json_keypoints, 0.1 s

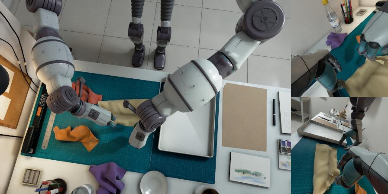R 750 -120 72, -13 1 -99, 39 92 -4, 26, tips 21 35 153, 30 81 155, 6 82 154. L 794 46 74, -34 5 -94, -91 23 34, 30, tips 21 -33 153, 30 -83 155, 6 -83 154. Base. Camera 924 78 1038, -29 -3 -96, -14 99 1
{"right": {"points": [765.0, -121.9, 191.5, 740.7, -141.3, 73.4, 758.5, -99.2, 71.6], "thumb": [21.2, 35.4, 153.2], "index": [29.7, 81.3, 154.5], "middle": [6.1, 81.8, 154.2]}, "left": {"points": [834.2, 39.6, 186.6, 770.8, 51.3, 82.4, 816.2, 40.0, 65.4], "thumb": [21.5, -32.8, 153.1], "index": [29.9, -82.8, 154.7], "middle": [5.7, -83.1, 154.4]}, "base": [0.0, 0.0, 0.000]}

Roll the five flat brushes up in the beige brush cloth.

{"right": {"points": [741.5, -118.5, 187.6, 727.9, -138.4, 67.9, 740.5, -94.7, 67.8], "thumb": [21.3, 34.7, 153.2], "index": [29.7, 80.5, 154.5], "middle": [6.0, 81.1, 154.2]}, "left": {"points": [834.3, 39.8, 186.3, 770.7, 51.5, 82.1, 816.5, 40.2, 65.0], "thumb": [21.8, -32.9, 153.1], "index": [29.9, -82.9, 154.7], "middle": [5.7, -83.2, 154.4]}, "base": [0.1, 0.2, 0.000]}
